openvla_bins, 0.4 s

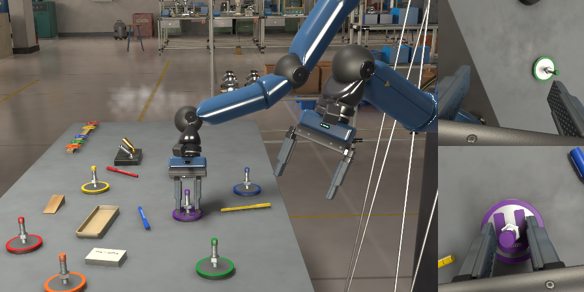R -80 152 1393, 0 99 -15, -100 1 3, 37. L 157 64 990, -36 92 14, -85 -38 36, 94. Camera 575, -1 -96 -29

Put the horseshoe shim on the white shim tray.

128 123 142 128 128 128 0 128 128 128 128 128 128 255
